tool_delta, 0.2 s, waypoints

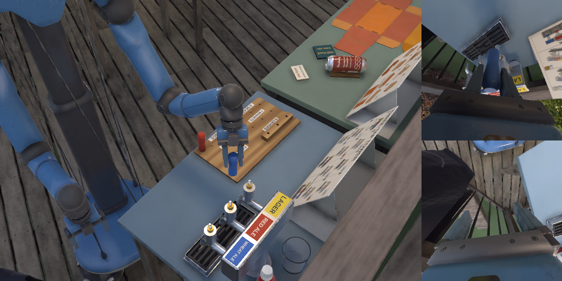R -425 1191 637, 0 100 0, 84 0 54, 94. L 35 1058 819, 2 92 -40, 100 1 6, 36. Base. Camera 1341, -3 76 65, 100 4 0

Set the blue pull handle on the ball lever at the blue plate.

R500500500 L449482500500500500490 B500500500
